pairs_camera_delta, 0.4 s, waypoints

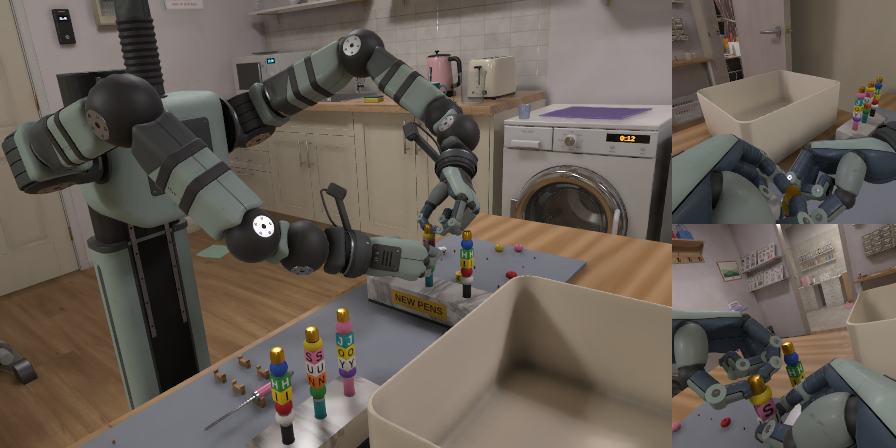R 137 43 773, 58 7 81, 80 12 -58, 2, tips 15 29 105, 13 48 105, 6 38 52, -8 36 47. L 138 15 762, -57 82 -6, -46 -26 85, 3, tips 18 -26 92, 16 -46 91, 6 -37 56, -9 -34 50. Base. Camera 410, -8 -94 -32

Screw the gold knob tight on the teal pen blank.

R: position x=+1 y=+0 z=+2 rotation rx=+0.3 ry=-0.4 rz=+0.3 grip=-1 thumb thumb_x=+6 thumb_y=+39 thumb_z=-24 index index_x=+10 index_y=-38 index_z=-27 middle middle_x=+0 middle_y=+0 middle_z=+1 ring ring_x=+0 ring_y=+0 ring_z=+0 | L: position x=-2 y=-1 z=-1 rotation rx=+0.7 ry=+7.9 rz=+2.9 grip=-3 thumb thumb_x=+0 thumb_y=-13 thumb_z=-8 index index_x=+2 index_y=+11 index_z=-7 middle middle_x=+0 middle_y=+0 middle_z=-1 ring ring_x=+0 ring_y=+0 ring_z=+0 | base forward=+0 left=+0 turn_left=+0.0
